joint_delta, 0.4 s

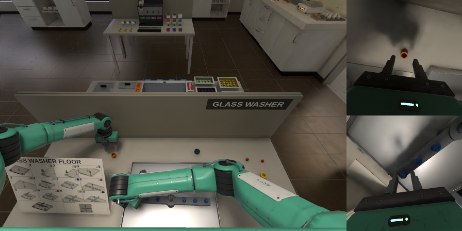R joints 41 -7 -97 83 -142 88 -53, 327 177 86, 6 -4 -100, -52 -85 0, 35. L joints 62 39 -100 65 86 -65 28, 592 353 68, -18 0 -98, 0 -100 0, 50. Torso joints 918. Base. Head 0 48. Camera 135 3 867, 67 0 -75, 0 -100 0

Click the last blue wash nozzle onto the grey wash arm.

R500499499498501502500468 B500500500
